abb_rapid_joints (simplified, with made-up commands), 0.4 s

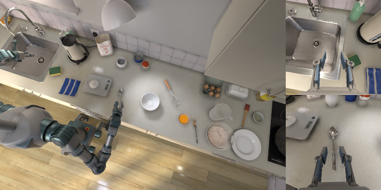R joints -31 32 33 131 -119 59 -20, 370 -397 934, 75 24 -61, 31 -95 0, 36. L joints 39 70 -26 125 -123 87 48, 487 381 1086, 58 8 -81, 13 -99 -1, 44. Torso joints 415. Base. Camera 99 -672 2196, 30 9 -95, 32 -95 1
T_ROB_R: MoveAbsJ [-30.5,31.7,32.6,130.6,-119.3,59.0,-20.2], v10, fine, tool0;
T_ROB_R: g_MoveTo 36.1;
T_ROB_L: MoveAbsJ [39.5,70.0,-26.1,124.7,-122.9,87.2,47.5], v10, fine, tool0;
T_ROB_L: g_MoveTo 44.1;
Set_torso [414.5];
Set_base [0.0,0.0,0.0];

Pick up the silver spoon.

T_ROB_R: MoveAbsJ [-30.6,30.4,30.7,128.5,-120.2,56.3,-23.0], v50, fine, tool0;
T_ROB_R: g_MoveTo 29.2;
